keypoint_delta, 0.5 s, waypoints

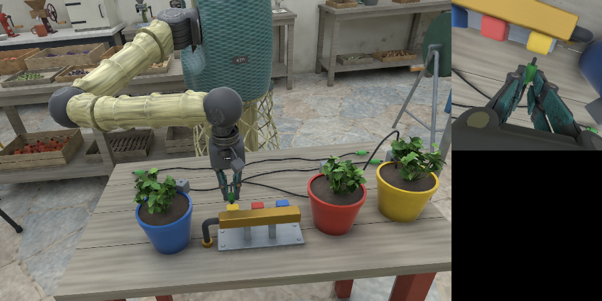R -28 491 612, 0 100 5, -100 0 -3, 14. Camera 588, -4 52 85, 100 8 0

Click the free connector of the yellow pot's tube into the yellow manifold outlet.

R502506490487500500515500500
